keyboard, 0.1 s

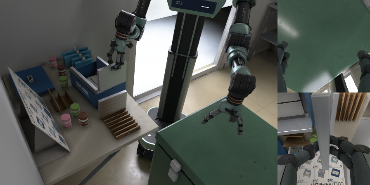R -86 660 940, -26 94 -24, 63 -2 -78, 12, tips 0 -14 145, 12 15 146, -12 15 146. L 404 720 632, 0 100 0, -96 0 27, 126, tips 0 75 145, 12 -74 147, -12 -74 147. Base. Camera 1806, 4 66 75, 100 -7 0

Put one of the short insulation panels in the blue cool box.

R> a7 f4 w18 q1 x12
